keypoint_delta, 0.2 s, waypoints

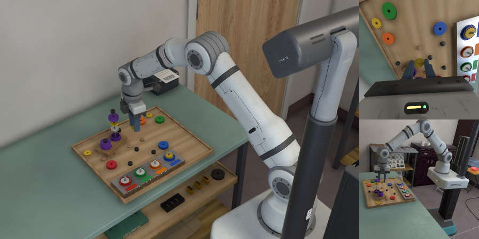R -156 1069 1294, -1 100 0, 48 1 -88, 27. Base. Camera 1161, 0 63 78, 100 0 0

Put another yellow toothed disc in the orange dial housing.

R526499454501501492499501509
